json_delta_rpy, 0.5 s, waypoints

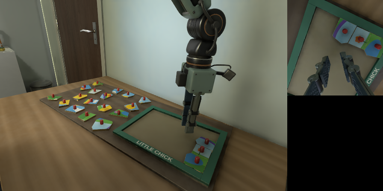R 563 -230 791, 2 0 -100, -68 -73 -1, 28. Base. Camera 168 -403 1061, 67 62 -41, 69 -72 4

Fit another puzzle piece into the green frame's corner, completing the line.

{"arm": {"position": {"x": -41.0, "y": 185.8, "z": 3.0}, "rotation": {"roll": 0.0, "pitch": 0.6, "yaw": 6.3}}, "base": {"forward": -0.1, "left": 0.0, "turn_left": 0.0}}
